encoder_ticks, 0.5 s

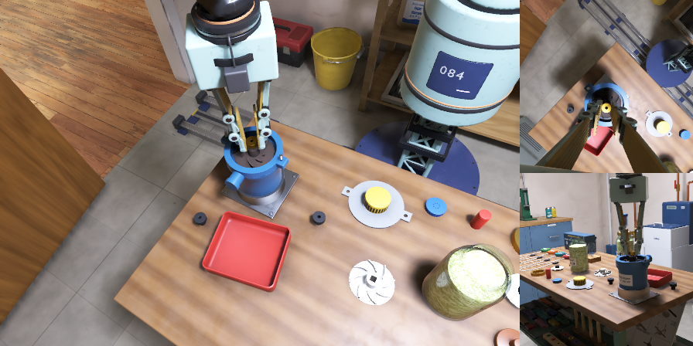R joints 26 34 116 0 30 -63, 632 -296 979, 0 0 -100, -60 80 0, 23. Torso joints 157. Camera 955 -18 1481, -43 -36 -83, -51 85 -11
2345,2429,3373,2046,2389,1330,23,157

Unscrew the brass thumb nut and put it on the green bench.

2346,2428,3373,2046,2391,788,0,157
